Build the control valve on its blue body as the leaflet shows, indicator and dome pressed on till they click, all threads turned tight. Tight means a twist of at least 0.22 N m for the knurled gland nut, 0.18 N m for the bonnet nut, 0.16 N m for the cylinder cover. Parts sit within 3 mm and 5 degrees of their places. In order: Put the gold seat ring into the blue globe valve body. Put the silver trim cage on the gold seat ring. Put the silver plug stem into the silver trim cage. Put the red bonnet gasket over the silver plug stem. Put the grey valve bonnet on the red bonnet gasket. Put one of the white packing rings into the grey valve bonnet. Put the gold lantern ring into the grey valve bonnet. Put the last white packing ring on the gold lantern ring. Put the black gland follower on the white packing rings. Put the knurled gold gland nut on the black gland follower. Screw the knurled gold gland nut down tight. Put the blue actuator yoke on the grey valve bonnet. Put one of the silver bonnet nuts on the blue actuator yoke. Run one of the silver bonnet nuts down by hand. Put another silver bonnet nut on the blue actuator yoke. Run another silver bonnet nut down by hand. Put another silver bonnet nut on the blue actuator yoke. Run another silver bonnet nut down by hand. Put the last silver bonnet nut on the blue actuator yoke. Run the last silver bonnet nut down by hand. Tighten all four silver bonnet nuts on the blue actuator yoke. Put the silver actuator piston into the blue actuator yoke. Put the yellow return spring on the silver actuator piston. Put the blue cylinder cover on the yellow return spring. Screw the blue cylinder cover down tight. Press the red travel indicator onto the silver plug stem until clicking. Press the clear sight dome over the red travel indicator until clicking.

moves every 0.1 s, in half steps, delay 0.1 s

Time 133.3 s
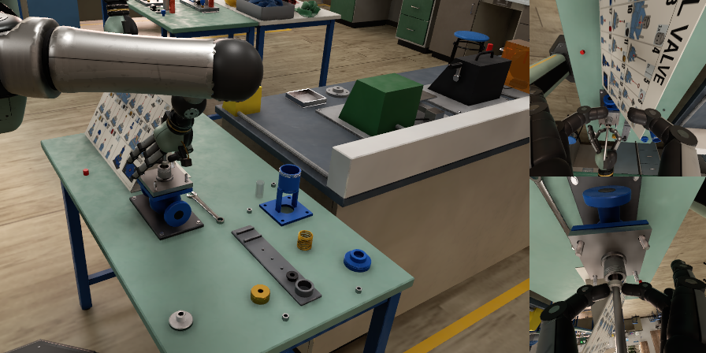C531 R445654525466587536419493441014t500481630i523582644m500513630r477578645e490561432 L410618592514597479583500556024t500522629i523398630m500480631r477398630e326535606

hold
R498500498500500498500
R498502498504500492500
R496504496509500488500
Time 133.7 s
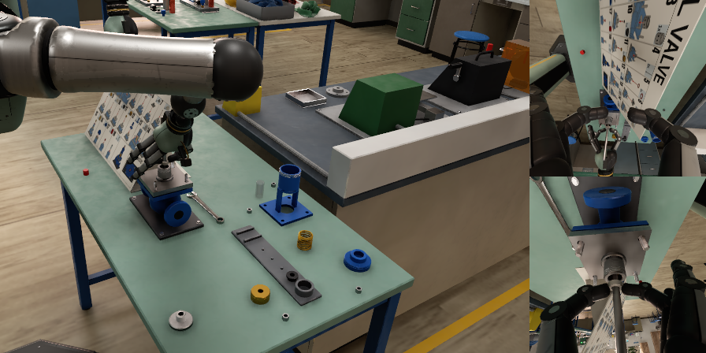C531 R445654525467587536419494441014t500481630i523582644m500513630r477578645e490561432 L410618592514597479583500556024t500522629i523398630m500480631r477398630e326535606

R496506494507500488500
R498508496504500492500
R500508498
R500508498
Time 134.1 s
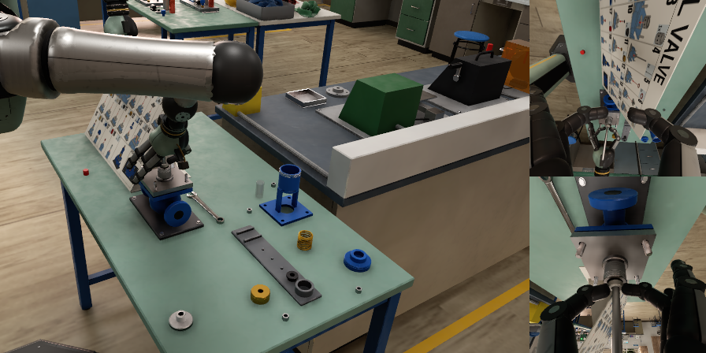C531 R444656525473587540419503441014t500481630i523582644m500513631r477578645e490562431 L410618591514597479583500556024t500522629i523398630m500480631r477398630e326535606

R500506498
hold
hold
Rt500502499m500497499
